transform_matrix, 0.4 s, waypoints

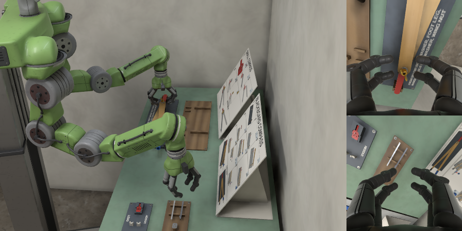R 466 -365 123, 12 7 -99, 94 31 14, 29, tips 18 -23 147, 18 22 147, -18 22 147, -18 -23 147. L 496 360 47, 0 0 -100, -100 7 0, 40, tips 18 28 131, 18 -28 131, -18 -28 131, -18 28 131. Base. Camera 292 -1435 1035, 12 85 -51, 99 -16 -4
right matrix: -0.320 0.939 0.124 0.466 0.947 0.314 0.069 -0.365 0.026 0.139 -0.990 0.123; gripper: 0.029; thumb: 0.018 -0.023 0.147; index: 0.018 0.022 0.147; middle: -0.018 0.022 0.147; ring: -0.018 -0.023 0.147
left matrix: -0.073 -0.997 0.004 0.496 -0.997 0.073 0.004 0.360 -0.004 -0.003 -1.000 0.047; gripper: 0.040; thumb: 0.018 0.028 0.131; index: 0.018 -0.028 0.131; middle: -0.018 -0.028 0.131; ring: -0.018 0.028 0.131
base: 0.000 0.000 0.000

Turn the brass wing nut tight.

right thumb: 0.018 -0.022 0.146; index: 0.018 0.023 0.147; middle: -0.018 0.023 0.147
left matrix: 0.756 -0.654 0.000 0.510 -0.654 -0.756 -0.002 0.366 0.001 0.002 -1.000 0.048; thumb: 0.018 0.029 0.131; index: 0.018 -0.028 0.130; ring: -0.018 0.028 0.130
